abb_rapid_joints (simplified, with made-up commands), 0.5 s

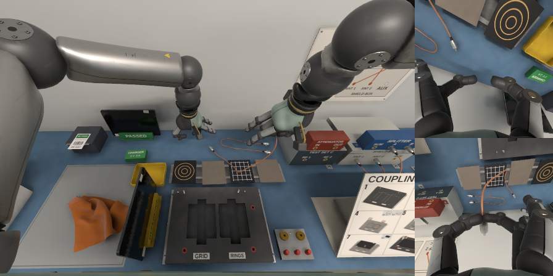R joints 136 45 -116 131 -73 14 83, 463 -201 282, 27 0 -96, -1 100 0, 0, tips 0 -10 129, 23 77 145, 0 6 131, -23 77 145. L joints 108 13 -115 91 -70 7 100, 587 73 141, 17 7 -98, -40 92 0, 22, tips 0 21 129, 23 -101 131, 0 -19 130, -23 -102 129. Torso joints 724. Base. Head 0 49. Camera 133 -1 648, 66 0 -75, 0 -100 0
T_ROB_R: MoveAbsJ [136.5,44.9,-115.8,131.5,-73.3,13.9,83.1], v10, fine, tool0;
T_ROB_R: g_MoveTo 0.0;
T_ROB_R: Set_thumb [0.0,-10.2,129.4];
T_ROB_R: Set_index [23.0,77.2,144.9];
T_ROB_R: Set_middle [0.0,6.1,131.4];
T_ROB_R: Set_ring [-23.0,77.3,145.1];
T_ROB_L: MoveAbsJ [108.2,13.5,-115.5,90.6,-70.4,6.8,99.8], v10, fine, tool0;
T_ROB_L: g_MoveTo 22.4;
T_ROB_L: Set_thumb [0.0,20.9,129.1];
T_ROB_L: Set_index [23.0,-100.7,131.0];
T_ROB_L: Set_middle [0.0,-19.1,130.4];
T_ROB_L: Set_ring [-23.0,-102.3,129.2];
Set_torso [724.0];
Set_base [0.0,0.0,0.0];
Set_head [0.0,48.7];

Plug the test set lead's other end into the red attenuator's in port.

T_ROB_R: MoveAbsJ [136.5,44.9,-115.8,131.6,-73.3,13.9,83.2], v10, fine, tool0;
T_ROB_R: Set_thumb [0.0,0.9,122.2];
T_ROB_R: Set_index [23.0,77.4,144.8];
T_ROB_R: Set_middle [0.0,-11.8,119.2];
T_ROB_R: Set_ring [-23.0,77.8,144.9];
T_ROB_L: MoveAbsJ [96.9,-3.8,-118.5,66.5,-67.0,9.1,106.5], v300, fine, tool0;
T_ROB_L: Set_thumb [0.0,20.8,129.1];
T_ROB_L: Set_index [23.0,-103.1,128.6];
T_ROB_L: Set_middle [0.0,-18.9,130.3];
T_ROB_L: Set_ring [-23.0,-103.0,128.7];
Set_base [0.0,-0.3,0.0];
